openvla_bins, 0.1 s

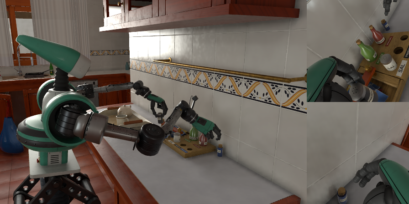R 296 170 1293, 38 71 59, 76 12 -64, 44, tips 15 19 124, 24 78 125, 6 77 125, -10 40 65, -22 39 59. L 39 79 1533, 16 97 20, -97 12 20, 24, tips 15 -26 124, 24 -65 125, 6 -65 125, -10 -43 56, -22 -42 51. Base. Camera 591, -1 -97 -23

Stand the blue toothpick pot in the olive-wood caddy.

133 136 129 131 138 127 125 128 128 128 127 127 128 128 128 128 128 128 128 128 128 128 128 128 128 128 128 128 23 128 128 128 128 128 128 128 128 128 128 128 128 128 128 128 128 128 128
